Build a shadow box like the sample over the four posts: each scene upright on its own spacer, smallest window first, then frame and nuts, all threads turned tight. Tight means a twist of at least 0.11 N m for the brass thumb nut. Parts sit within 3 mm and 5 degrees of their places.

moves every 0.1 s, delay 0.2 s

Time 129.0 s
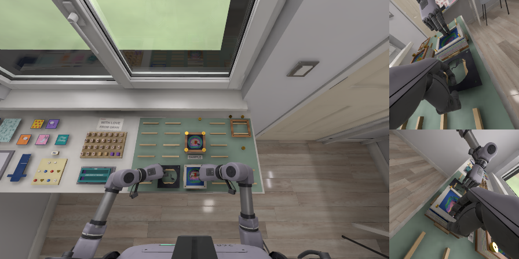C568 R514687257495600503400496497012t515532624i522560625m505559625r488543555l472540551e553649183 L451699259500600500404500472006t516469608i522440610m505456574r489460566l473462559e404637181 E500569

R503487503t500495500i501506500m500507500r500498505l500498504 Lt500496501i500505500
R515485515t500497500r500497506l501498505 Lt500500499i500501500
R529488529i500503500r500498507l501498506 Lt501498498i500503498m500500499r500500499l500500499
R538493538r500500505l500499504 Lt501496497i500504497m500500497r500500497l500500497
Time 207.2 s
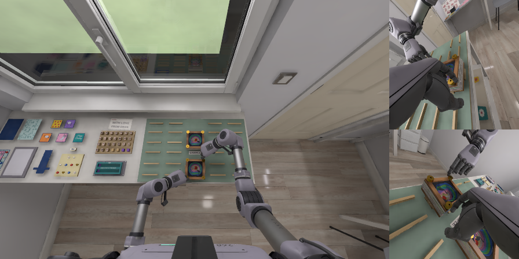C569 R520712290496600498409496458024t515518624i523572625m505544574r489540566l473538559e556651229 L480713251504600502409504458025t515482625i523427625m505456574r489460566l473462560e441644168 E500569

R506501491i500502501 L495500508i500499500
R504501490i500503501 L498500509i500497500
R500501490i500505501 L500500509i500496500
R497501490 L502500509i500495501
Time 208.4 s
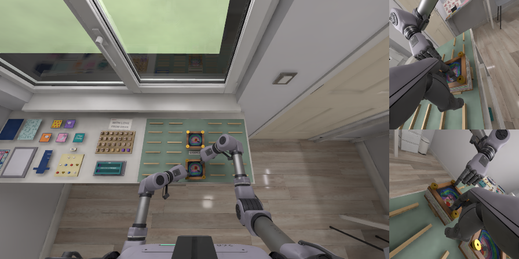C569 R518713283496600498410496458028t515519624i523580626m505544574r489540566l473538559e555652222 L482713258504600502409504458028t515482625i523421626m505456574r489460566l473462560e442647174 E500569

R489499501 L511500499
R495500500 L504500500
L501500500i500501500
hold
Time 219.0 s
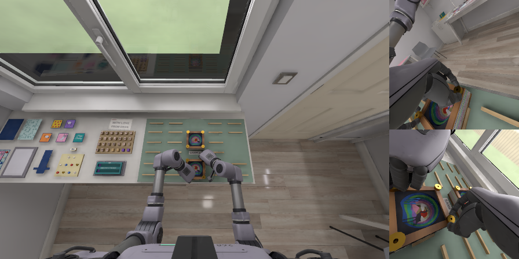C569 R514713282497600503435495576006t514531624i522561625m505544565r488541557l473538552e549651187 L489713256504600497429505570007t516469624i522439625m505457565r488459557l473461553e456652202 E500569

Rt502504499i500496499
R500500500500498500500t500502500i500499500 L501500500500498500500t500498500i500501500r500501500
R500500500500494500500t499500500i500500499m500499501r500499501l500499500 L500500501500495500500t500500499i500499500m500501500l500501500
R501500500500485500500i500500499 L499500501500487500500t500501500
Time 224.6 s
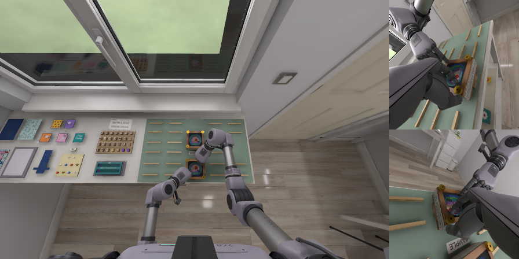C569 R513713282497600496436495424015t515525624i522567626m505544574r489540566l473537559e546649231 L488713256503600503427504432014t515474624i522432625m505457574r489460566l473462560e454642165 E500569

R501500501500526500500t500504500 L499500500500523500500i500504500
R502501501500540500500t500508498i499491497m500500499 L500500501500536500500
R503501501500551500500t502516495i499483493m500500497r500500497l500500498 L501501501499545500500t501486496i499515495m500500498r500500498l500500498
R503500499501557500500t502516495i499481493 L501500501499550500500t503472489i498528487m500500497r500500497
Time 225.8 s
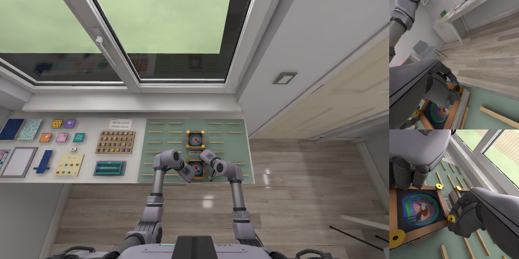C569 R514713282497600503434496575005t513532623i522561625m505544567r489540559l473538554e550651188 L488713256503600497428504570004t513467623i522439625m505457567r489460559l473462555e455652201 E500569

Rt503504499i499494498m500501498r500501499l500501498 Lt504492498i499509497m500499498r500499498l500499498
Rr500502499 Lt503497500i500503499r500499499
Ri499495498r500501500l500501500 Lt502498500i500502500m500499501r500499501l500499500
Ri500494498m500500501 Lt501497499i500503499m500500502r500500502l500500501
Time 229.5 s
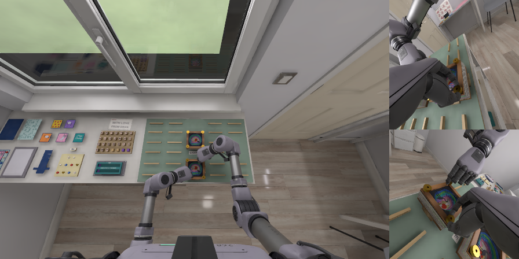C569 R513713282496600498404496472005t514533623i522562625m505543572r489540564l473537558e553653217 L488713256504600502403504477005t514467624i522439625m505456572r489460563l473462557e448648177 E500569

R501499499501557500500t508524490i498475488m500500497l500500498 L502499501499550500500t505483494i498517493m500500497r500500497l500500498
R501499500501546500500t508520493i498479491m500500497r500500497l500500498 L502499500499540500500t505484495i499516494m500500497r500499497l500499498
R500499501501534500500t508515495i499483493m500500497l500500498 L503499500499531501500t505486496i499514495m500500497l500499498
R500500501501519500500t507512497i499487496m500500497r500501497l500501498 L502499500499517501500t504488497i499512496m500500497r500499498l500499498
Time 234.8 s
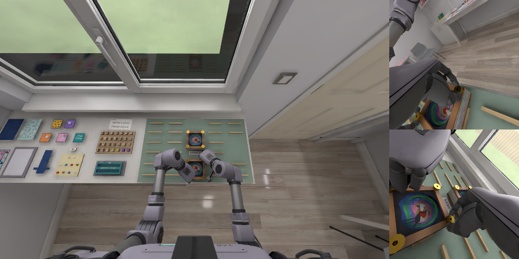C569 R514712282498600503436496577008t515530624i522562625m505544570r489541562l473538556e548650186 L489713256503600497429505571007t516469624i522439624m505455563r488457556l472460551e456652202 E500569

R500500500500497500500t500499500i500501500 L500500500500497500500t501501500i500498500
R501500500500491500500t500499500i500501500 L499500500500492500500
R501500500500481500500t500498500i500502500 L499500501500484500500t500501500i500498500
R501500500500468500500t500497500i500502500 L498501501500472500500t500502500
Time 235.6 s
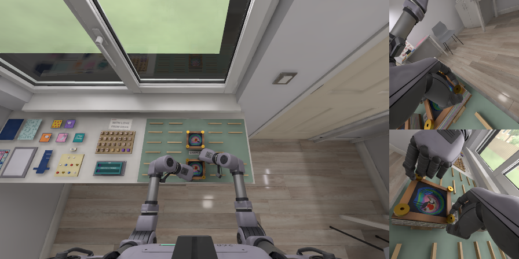C569 R514713282497600502405496530014t515526624i522566625m505544568r489541561l473539555e554653197 L488713256504600499404504528013t517473624i522435625m505455563r488457556l472460552e451652194 E500569

R498499500499442500500i500501500m500500504r500500503l500499503 L499500499500448500500i500499501m500500505r500501504l500501503
R497499500499447500500r500500504 L499499499501453500500i500499501m500500505r500501504l500501503
R497499499499459500500 L500499499502464500500t499500500m500500504r500501504l500501503
R498500499499473500500m500500502r500499502l500500501 L501500500502477500500r500500503
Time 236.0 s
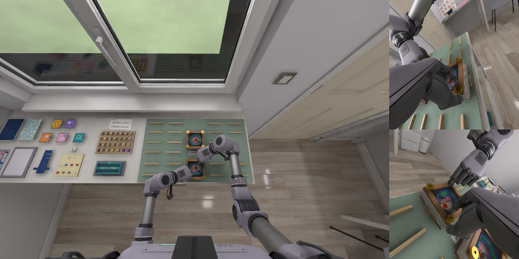C569 R513713282496600499414496448014t515526624i522567625m505544571r489541563l473538557e551652221 L487713256504600501411504455015t516474624i522433625m505456570r489460562l473462557e449647174 E500569

Rl500500501 L500500500501489500500m500500502l500500501
Ri500501500m500500502 Lm500500501
Rr500500501l500500501
hold
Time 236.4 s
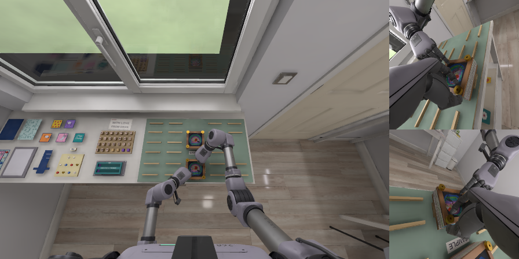C569 R513713282497600497435496424014t515526624i522567625m505544573r489540565l473538558e546650230 L487712256503600503427505432015t515474624i522433626m505457574r489460565l473463559e454642165 E500569

Rt500503500i500497500 L500500500500501500500t500497500i500504500
Rt500505500 Lt500495500i499505500
R500500500500501500500i499496500 L500500500500502500500
R500500500500502500500t500503500i499496500 Lt500496499i499505498
Rt501509498i499491498m500500499r500500499 L500500500500502500500t501486496i499515495m500500498r500500498l500500498
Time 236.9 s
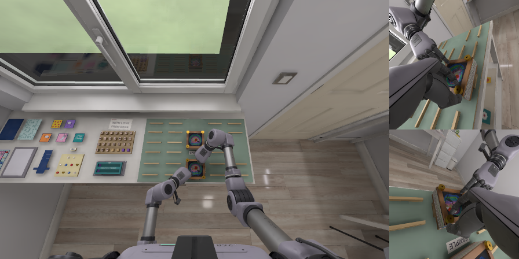C569 R513713282497600497435496424010t515529624i522565625m505544574r489540566l473538559e546650230 L487712256503600503426505432010t515471624i522437626m505456574r489460566l473462559e454642165 E500569

R500500500500501500500t502521493i498481492m500500497r500500497l500500498 Lt502477492i498523490m500500497r500500497
R501500500500506500500t503527489i498476488 L500500500500506500500t503476491i498524490m500500497l500500497
R501500501500515500500t503522492i498480491m500500497r500500497l500500497 L500500500500513500500t503477492i498522491m500500497r500500497
R501499501500526500500m500500497r500500497 L500500501500523500500t504480493i499520492m500500497r500500497l500500498
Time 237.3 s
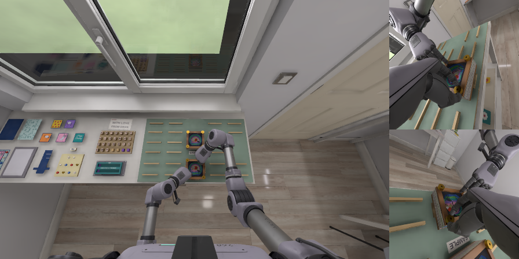C569 R513713282497600497433496426005t514532624i522561625m505544572r489540564l473538558e547650230 L488713256503600503424505435006t514469624i522439625m505456572r489460563l473462557e453642166 E500569

R502499501500538500500t506519493i498481492m500500497l500500498 L500500501500533500500t504483494i499518492m500500497l500500498
R502499501500544500500t507518494i499483494m500500497r500500497l500500498 L500500501500539500500t504486496i499514495m500500497r500499497l500500498
R502499501500546500500t507516495i499484494m500500497l500500498 L501500501499541500500t503490497i499511496m500500497l500499498
R502500500501547500500t507514496i499485495m500500497r500501497l500501498 L501500501499542501500t502491498i499510497m500500497r500499497l500499498
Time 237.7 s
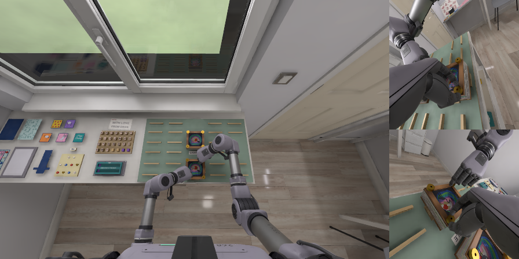C569 R513713282496600498408496461004t512534623i522561625m505544568r489540561l473538555e551652222 L488713256504600502406505467006t514468624i522439625m505456568r489460560l473462555e449646173 E500569

R502500499501547500500t505511497i499487496m500500497l500501498 L501500501499541500500t502492498i499509497m500500497l500499498
R502500499501547500500t504510497i499489496m500500497r500501498l500501498 L501500500499541500500t501492498r500499498
R501500499500547500500t504508498i499490497m500501498r500501498l500501498 L501500500500542500500i499509497m500499498l500499499
R501500499500541500500t503506498i499493497 L502500501500536500500r500499499
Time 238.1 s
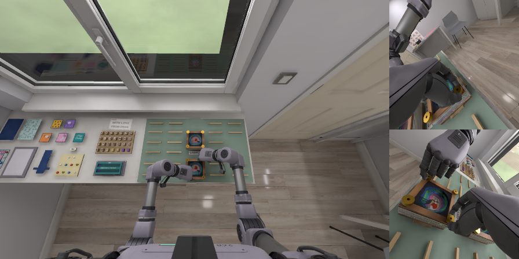C569 R514713282496600501404496528005t514533624i522562625m505544565r488541558l473539553e554653204 L488713256504600499404504527007t516469624i522438625m505456564r488458557l473461552e449651189 E500569

R500500500501532500500i499493498r500502499l500501499 L502500501499528500500t500490497i499510496l500499499
R499500500501521500500i499494498r500501500 L502500500499519501500t500489497i499512496
R499499500501510500500t503510497i499490497 Lt500488497
Rt504516495i499486495 L500499500500502500500t500485495i499514495
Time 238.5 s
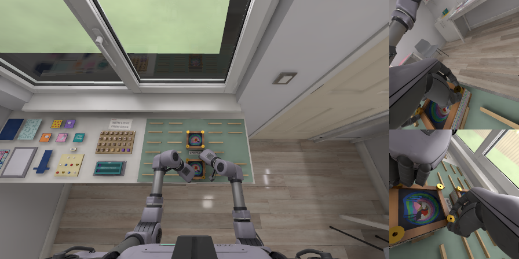C569 R514713282497600503433496574007t514532624i522562625m505545563r488543556l472540551e550651189 L488713256504600497427505568007t516469624i522439625m505455563r488457556l472460551e455652201 E500569

Rt505517495
Lt500487496i499512496
R500500500500499500500t502508498i499493498 L501500500500499500500t500494498i500506498
R500500500500498500500t500499500i500499500 L501500500500498500500t500501500i500501500
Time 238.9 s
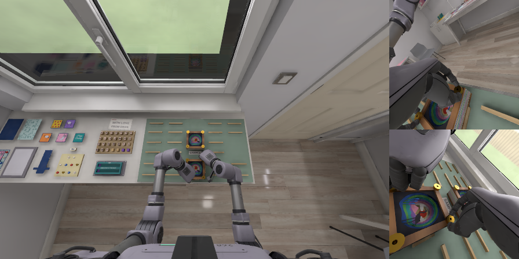C569 R514712282497600504436495577006t514532624i522561625m505545563r488543556l472540551e548650186 L489713256503600497430504571007t516469624i522439625m505455563r488457556l472460551e456652202 E500569

Ri500501500 L500500500500498500500i500499500
R500500500500498499500t500499500 L499500500500498500500
R500500500500491500500t500499500i500501500 L499500500500493500500t500501500i500499500
R500500500499481500500 L499500501500483500500i500499500
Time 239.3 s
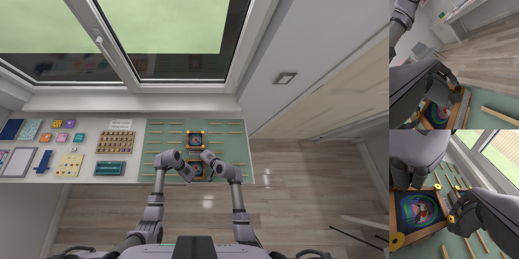C569 R514713282497600504435495576008t513530624i522562625m505545563r488543556l472540551e549651187 L489713256504600497428504569009t516471624i522438625m505455563r488457556l472460551e456652202 E500569

R501500500499467500500t501497500i500503500 L498500501500471500500t500504500i500497500
R500500501500453500500 L497500500500459500500t500502500
R500500501500444500500i500502499 L498501499500451500500
R499500501499443500500 L498500500501449500500i500499500m500500501r500500501l500500501
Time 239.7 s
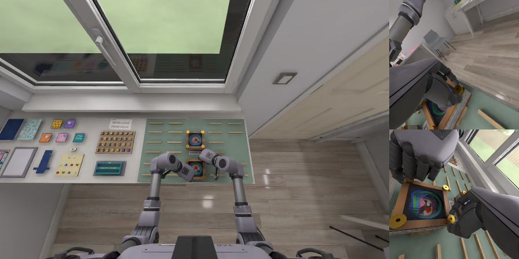C569 R514713282497600502412496547012t513528624i522565625m505545563r488543556l472540551e552652193 L488713256504600498410504544013t516473624i522435626m505455563r488457556l472460551e452652198 E500569

R499500501499441500500t500499500m500499502r500499502l500499502 L499500499501449500500t500501500i500499500m500501505r500502505l500501504
R498499501499441500500i500501501m500499506r500499505l500499504 L499500499501448500500i500499500m500500506r500503506l500501504
R497499500499448500500t501499500r500499505l500499504 L500500499501454500500i500499500m500500506r500502507l500501505
R497499499499459500500m500500505r500499504l500499504 L500499499501464500500i500499500m500500506r500501505l500501504
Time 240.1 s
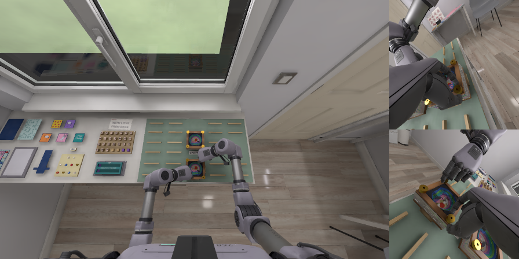C569 R514713282496600499406496466014t514527624i522566625m505544564r488542557l472540552e553653216 L487713256504600501404504472014t516474624i522434625m505456566r488459559l473461553e448649179 E500569

R498499499499474500500m500500504r500499504l500499504 L500499500501478500500m500501505r500500504l500501504
R499500500499488500500m500500504r500499504l500499503 L500500500501490500500t499500500
Ri500501500m500500503l500499502 L500500500
R500500500m500500502 Lm500500501
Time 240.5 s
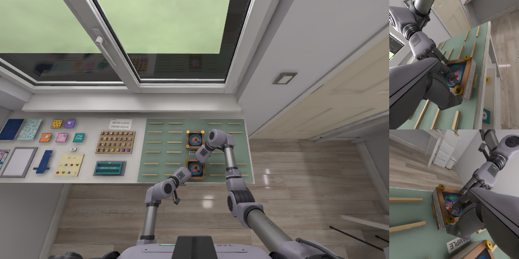C569 R513712282497600497435496424014t515526624i522567626m505544571r489541563l473538557e547650230 L487712256503600503426504433015t516474624i522433626m505457573r489460565l473462558e453642166 E500569

Rr500500501l500500501
Rt500502500i499496500m500500501l500500501 Lt500497500i499503500
R500500500500501500500t500504500 L500500500500501500500t500496500i499505500
R500500500500502500500i499495500
Rt500503500 L500500500500502500500t500499500i500501500
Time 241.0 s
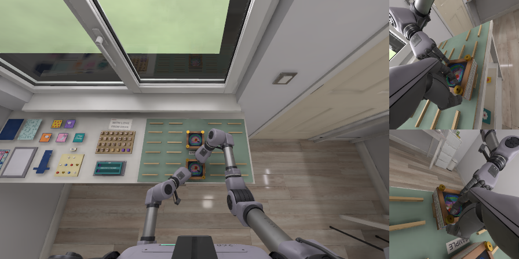C569 R513712282497600497436495423014t515526624i522567626m505544574r489540566l473538559e546650231 L487712256503600503427505432014t515474624i522433626m505457574r489460566l473462559e454642165 E500569

R500500500500502499500t501507498i499491497m500500499r500500499l500500499 Lt501492498i499509497m500500499r500500499
R500500500t502518494i498481492m500500497r500500497l500500497 L500500500499502500500t502480494i498520492m500500497r500500497l500500498
R500500500500506500500t503523491i498476489 L500500500499506500500t503472489i498528487
R501500501500515500500t503523492m500500497r500500497l500500497 L500500500500513500500m500500497r500500497l500500497
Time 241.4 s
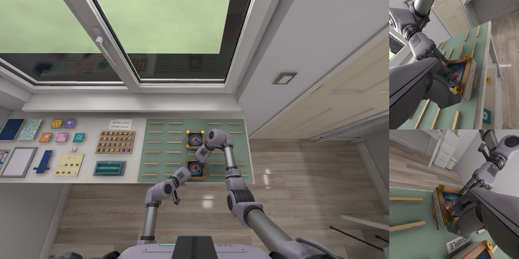C569 R513712282497600497434496425007t515531624i522562625m505544574r489540566l473538559e546650230 L487712256503600503425505434008t515470624i522438625m505457574r489460566l473462559e453642166 E500569

R502500501500526500500t504523491i498476489m500500497r500500497l500500498 L500500500500523500500t503475491i498525489m500500497r500500497
R502500501501537500500t505521492i498477490m500500497l500500498 L500501501500533500500t504478492i498522490m500500497l500500498
R502500501501544500500t506519493i498479491m500500497r500500497l500500498 L500503500500539500500t503485495i499516493m500500497r500500497l500500498
R502500501501546500500t507516495i499481492m500500497l500501498 L500504500500541500500t502492497i499510496m500500497l500500498
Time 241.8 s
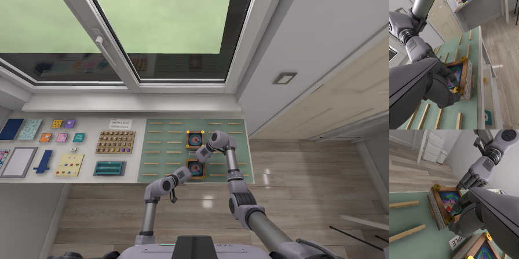C569 R513713282497600497419496441004t512533623i522561625m505544570r489540562l473538556e549651226 L488712256504600502414505449000t514464622i521444624m505457570r489460562l473462556e450645170 E500569

R502500501500546500500t507513496i499483493m500500497r500501497l500501498 L500504500499541501500t502496499i500506498m500500497r500499497l500499498
R502500500501547500500t506511497i499485495m500500497l500501498 L501504500499542501500t501499500i500503499m500500497l500499498
R502500499501547500500t505510497i499487495m500500497r500501498l500501498 L501504500500542500500t501501501i500501500l500499498
R502500499501546500500t505509498i499488496m500501498r500501498 L501504499500541500500t500503501i500500501m500499499r500499500l500499499
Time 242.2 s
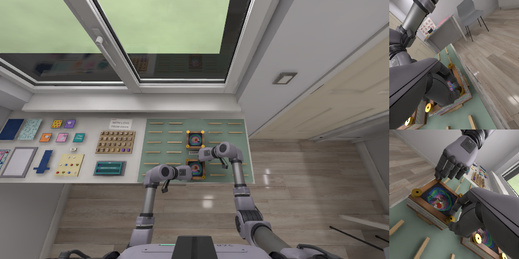C569 R514713282496600499400496503004t513533623i522561625m505544566r488541558l473538553e554653209 L488712256504600500400504504000t515462622i521444624m505457566r489460558l473462554e448650185 E500569

R501500499501542500500t505508498i499489496m500501498r500501499l500501499 L501504499499537501500t499504501i500499500m500499501r500499501l500500501
R500500500501532500500i499488496r500501499 L501505498499529501500i500499500m500500503r500500503l500500502
R500500500501521500500t505509497 L500505498499519500500t497505501i500498500m500500504l500501503
R500500500500510500500 L500505499500509500500i500498501m500501504r500501503l500501503
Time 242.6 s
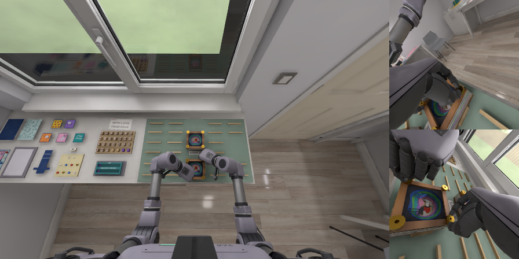C569 R514712282497600502423496563006t513532623i522561625m505545563r488542556l472539551e551652191 L489711256504600498418504558000t518463623i521443624m505456565r488458558l472461552e454652199 E500569

L500505499t498502501i500500501
Rt505513496i499488495 Lt499498500i500503499m500500499r500499500l500500499
Rt506514496i499487495 Li500503499m500500497r500499498
Rt503507499i499493498 Lt498499500i500502499m500500498r500500498
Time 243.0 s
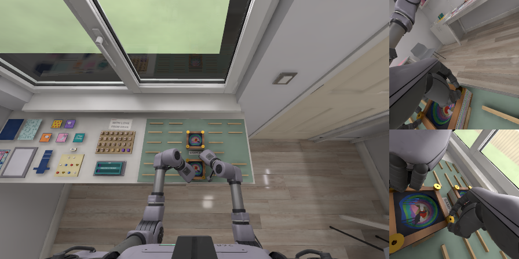C569 R514712282497600503436496577007t513531623i522560625m505545562r488543556l472540551e548651187 L489711256504600497430504571000t517464623i521443624m505457569r489459561l473462556e456652202 E500569

R500500499500499500500t501500500i500500501 L500505499500499500500t498504501i500497501m500500502r500501502l500500502
R500500499500498500500t500499500i500501500 L500505499500498500500t498509501i501491501m500500506r500501505l500501504
R501500499500497500500 L500505499500497500500t498511502i501490502m500500506r500501506l500501505
R501500499500492500500t501499500i500501500 L499505500500492500500t498513502i501488502m500500505
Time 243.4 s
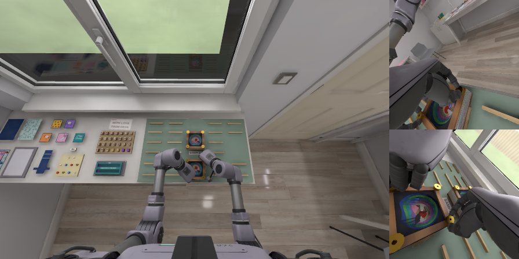C569 R514712282497600503435496576007t513531624i522561625m505545562r488543556l472540551e548651187 L489711256503600497429504571000t517463623i521443624m505457568r488459560l473462555e456652202 E500569

R501500500500482500500i500501500 L498505500500483501500t497514503i500495501m500500502
R500500501500469500500t500498500i500502500 L497505500500471501500t497516503i500499500
R500501501500455500500t500498500i500502499 L498502500500459500500t499509502
R500500501500447500500 L498500500500452499500t500499500
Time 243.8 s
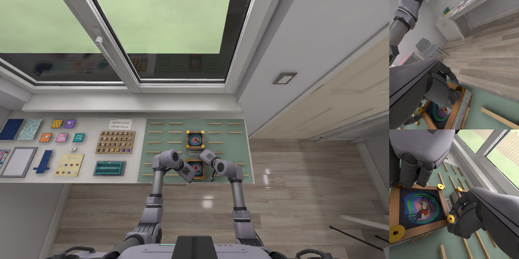C569 R514712282497600503425496566010t513529624i522564626m505545562r488543556l472540551e551651190 L488712256503600498421504561012t515471624i522432626m505457574r489460566l473463560e454652200 E500569

R499499501499444500500 L499500500501449499500
R498500501499443500500i500499500 L499500499501448500500t501496499
R498500501499443500500i500500501m500500501r500500501l500500501 L499500498501448500500
R497499500499449500500t501499500m500499505r500499505l500499504 L499500499501453499500
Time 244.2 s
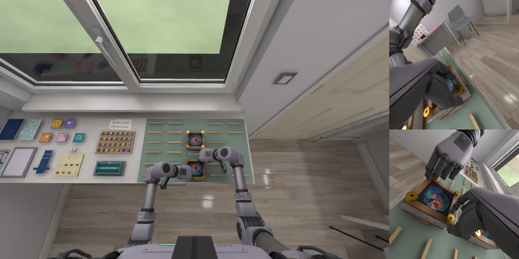C569 R514713282496600501400496500013t513527624i522566625m505545562r488543556l472540551e554653209 L488713256504600500400504500018t514477625i522432626m505457574r489460566l473463560e448650184 E500569

R497499499499460500500i500501500m500499506 L500499499501463499500
R498500499499475500500m500499505r500498504l500499503 L501499500501477500500
R499500500499488500500t501499501i500501500m500500505r500499504l500499503 L501500500501489500500
Rm500500505r500499504l500499504
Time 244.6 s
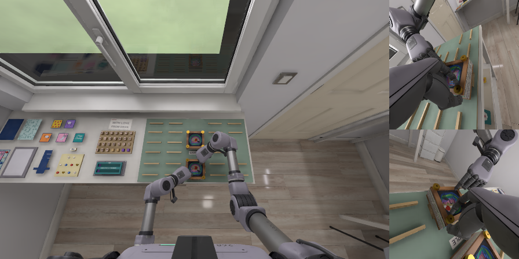C569 R513712282497600498425496435013t514527624i522566626m505544567r488542560l473539554e548651227 L487713256504600502421504439016t515475624i522432626m505457574r489460566l473463560e452644168 E500569

Ri500501500m500500504r500499504
hold
R500500500500501499500t500504500i500497500m500500502r500500502l500500501 Lt500497500i500504500
Rt500505500i500496500m500500501 L500500500500501500500t500496500i500505500
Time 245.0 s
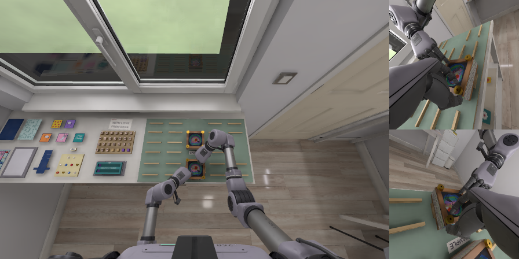C569 R513712282497600497432495427015t515526625i522567626m505544573r489540564l473538558e547650230 L487713256503600503427505432016t515475624i522432626m505457574r489460566l473463560e453642165 E500569

R500500500500502500500i500496500 L500500500500502500500t500496500i500505500
Rt501505499i500496499 Lt500496500
R500500500500502500500t501515495i499487495m500500498r500500498l500500498 L500500500499502500500t500492498i499509497m500500499r500500499l500500499
R500500499t502522492i498479492m500500497r500500497 Lt502483495i499518493m500500497r500500497l500500497
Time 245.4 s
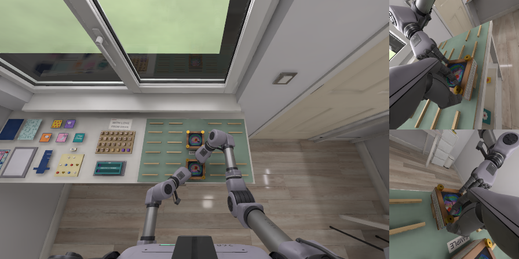C569 R513712282497600497431496428009t515530625i522564625m505544574r489540566l473538559e547650229 L487713256503600503426505433010t515472624i522437626m505457574r489460566l473463560e453642166 E500569

R500500500500506500500t502522492i498479492m500500497r500500497l500500497 L500500500500506500500t502480493i498520491
R500500500500514500500t504524491i498477490m500500497r500500497 L499500500500513500500t502482494i498518493m500500497r500500497l500500497
R501501500500525500500t505523491i498479490m500500497r500500497l500500498 L500500501500523500500m500500497r500500497l500500498
R502501501500535500500t506519493i499482492m500500497r500500497l500500498 L500500501500533500500t502484495i499517494m500500497l500500498
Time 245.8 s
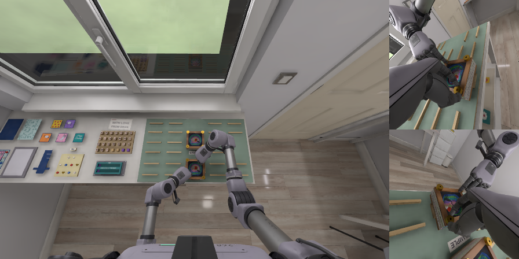C569 R513712282497600497428496431004t513533624i522561625m505544571r489540564l473538557e548650228 L487713256503600503423504436006t515469624i522440625m505457572r489460563l473463557e452643167 E500569

R503504500500541500500t504510496i499489495m500500497r500500497l500500498 L500500500500539500500t501485495i499516494m500500497r500500497l500500498
R503504500500544500500t504506498i499492497m500500497r500501497l500501498 L501500500500541500500t499487496i499515495m500500497l500499498
R503504499501544499500t504503499i499495498m500500497r500501497l500501498 L501500500499541500500t498489497i499513496m500500497r500499497l500499498
R503503499501545499500t505501500i500497499m500500497l500501498 L501499503500542500500t498491497i499511496m500500497l500499498
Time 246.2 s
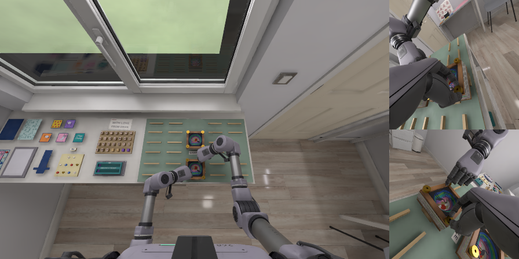C569 R513712282496600498404495471000t512539622i521557623m505544568r489540560l473538554e552653218 L487713256504600502403504475006t517469624i522439625m505457568r489460560l473463555e448648177 E500569

R503504499500546500500t505499501i500500501r500501498l500501498 L501499504500542500500t497493498i499508497m500500497r500499498
R503504498500546500500i500501501m500501498 L502500503500542500500t496494499i499507498m500499498r500499499l500499499
R502504497500539499500t505499501r500502499l500501499 L502500500499536500500t499496499r500498499l500499499
R501505497500530499500t504498501i500502501r500501500 L502499500499529501500
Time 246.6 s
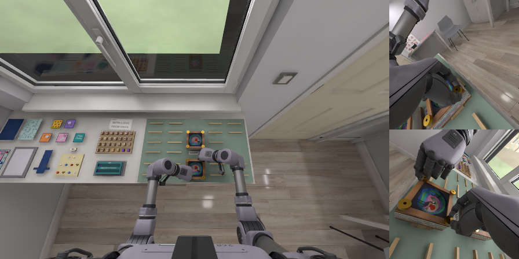C569 R514711282495600501406495534000t511538622i521556623m505544564r488541557l472539552e554653200 L488713256504600499406504534006t516469624i522439626m505457564r488459557l473461552e450652193 E500569

R500505497500520499500t503496501i500502501m500500501r500500501l500500501 L500500499499518501500t502497499i500506498m500500501r500500501l500499500
R499505497i500503501m500500502r500499502 L499500499500509500500t502498500i500504499m500500502r500501502l500500501
R499505497500503500500t502495501i500504501m500499503r500499503l500499502 Lt501499500i500503499m500500503r500501503l500501502
Rt503497501i500503501l500499502 L498500499500500501500i500504499m500500503r500501503l500501503
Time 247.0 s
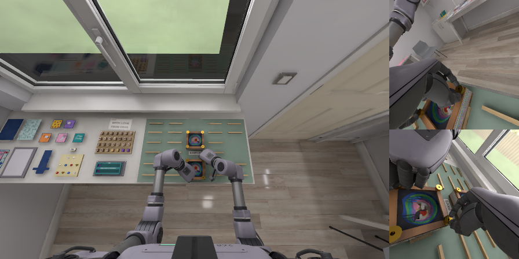C569 R514711282497600503430496572000t513539622i521557624m505545563r488543556l472540551e550651188 L489713256503600497428504569007t514469624i522439626m505456563r488457556l472460551e456652202 E500569

Rt503500501i500499500m500500501r500500501l500500501 Lm500500503
Rt503504500i499493498m500501499r500500499l500500499 Lt501500500i500504499r500501502l500500502
Rt503502500i500495498m500501500r500500499l500500499 Li500502499r500500501l500501500
R498504497499498500500t502496501i500502500m500499504r500499503l500499502 L498500499500498500500t500499500i500500499m500500498r500499499l500500499
